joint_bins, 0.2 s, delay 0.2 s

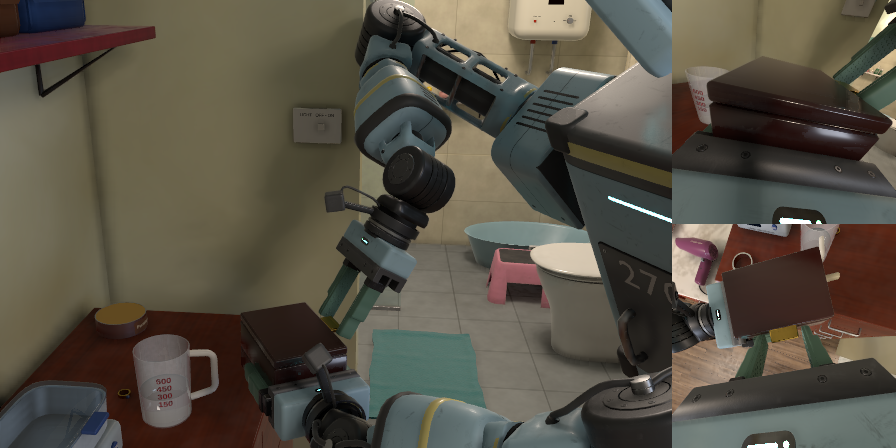R joints -17 130 37 142 -121 59 97, 442 -244 943, 53 -1 -85, 0 -100 2, 48. L joints 104 -4 -116 63 50 32 -148, 509 -248 884, 1 -100 -4, -100 -1 -3, 94. Torso joints 397. Camera 765 470 1354, -38 -86 -34, -91 40 1

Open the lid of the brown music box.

126 128 128 128 126 128 129 111 128 128 128 128 128 128 128 195 128
